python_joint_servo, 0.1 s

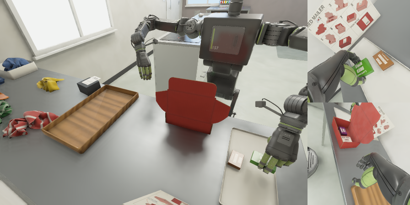R joints 33 95 -37 116 112 -53 -34, 377 -356 1023, -1 -1 -100, 65 76 -2, 40, tips 15 19 124, 21 74 126, 4 74 126, -13 74 122, -27 76 110. L joints 97 51 -121 87 67 -34 47, 589 299 928, 0 -1 -100, -99 11 0, 47, tips 15 -16 124, 23 -77 126, 6 -77 125, -10 -40 61, -20 -39 54. Torso joints 470. Base. Camera 1053 153 1450, -65 -46 -60, -54 84 -6
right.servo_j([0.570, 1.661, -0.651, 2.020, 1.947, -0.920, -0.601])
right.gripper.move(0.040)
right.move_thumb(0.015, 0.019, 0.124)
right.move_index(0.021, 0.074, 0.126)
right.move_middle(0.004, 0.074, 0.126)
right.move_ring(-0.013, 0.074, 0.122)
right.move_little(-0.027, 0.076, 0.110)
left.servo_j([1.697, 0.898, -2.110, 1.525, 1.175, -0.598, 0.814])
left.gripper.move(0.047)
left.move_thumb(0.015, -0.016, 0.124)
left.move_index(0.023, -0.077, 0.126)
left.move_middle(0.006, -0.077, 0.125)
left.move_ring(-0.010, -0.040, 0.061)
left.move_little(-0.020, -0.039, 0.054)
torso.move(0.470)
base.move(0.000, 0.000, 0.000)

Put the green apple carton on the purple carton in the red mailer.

right.servo_j([0.570, 1.660, -0.652, 2.020, 1.946, -0.919, -0.600])
right.move_index(0.021, 0.073, 0.126)
left.servo_j([1.767, 0.941, -2.091, 1.606, 1.227, -0.662, 0.753])
left.gripper.move(0.032)
left.move_thumb(0.016, -0.028, 0.123)
left.move_index(0.023, -0.071, 0.125)
left.move_middle(0.006, -0.071, 0.124)
left.move_ring(-0.010, -0.041, 0.058)
left.move_little(-0.021, -0.039, 0.054)
